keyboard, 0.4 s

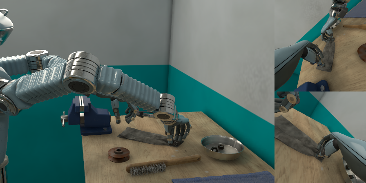R 148 483 1029, 0 100 -1, 43 1 91, 12, tips 16 75 126, 25 104 127, 6 103 127, -11 99 123, -28 101 106. L -45 424 1080, 1 100 0, -97 1 -24, 21, tips 16 -70 129, 25 -108 127, 6 -108 127, -11 -109 123, -28 -112 106. Camera 500, 1 27 96, 100 -3 0

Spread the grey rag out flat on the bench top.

R> r7 s1 x1
